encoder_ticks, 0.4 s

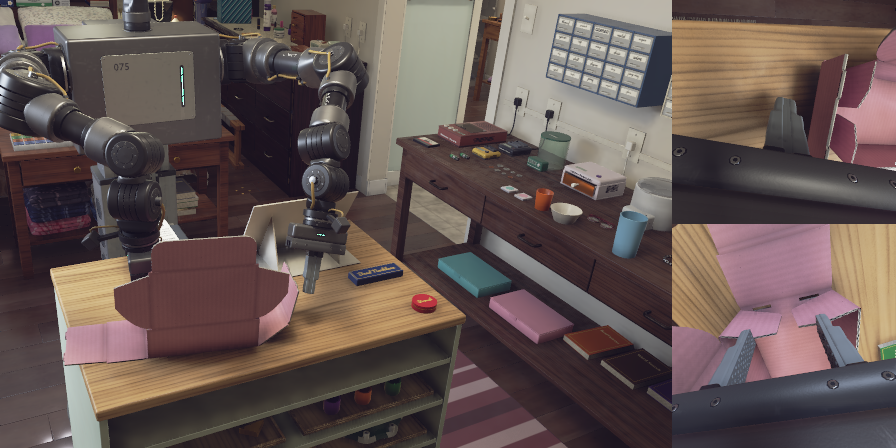R joints 98 11 -114 62 -71 18 65, 644 -185 79, 2 6 -100, -98 21 -1, 67. L joints 101 16 -127 70 -35 14 -40, 708 115 82, 31 -28 -91, -28 -94 19, 0. Torso joints 748. Base. Camera 1722 -448 771, -77 47 -43, 49 87 7
3165,2170,748,2754,1240,2250,2790,67,3193,2234,604,2850,1647,2203,1588,0,748,0,0,2048

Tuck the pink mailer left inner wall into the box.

3153,2169,742,2751,1249,2244,2786,54,3135,2213,636,2803,1632,2183,1553,0,747,0,0,2048
